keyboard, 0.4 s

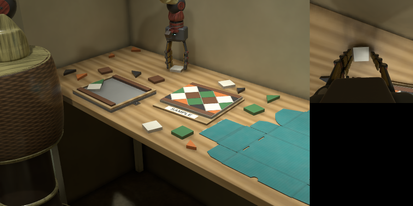R 72 681 1817, 0 100 0, 89 0 -45, 65. Base. Camera 709, -2 43 90, 100 5 0

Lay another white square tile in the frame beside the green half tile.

> f1 x19
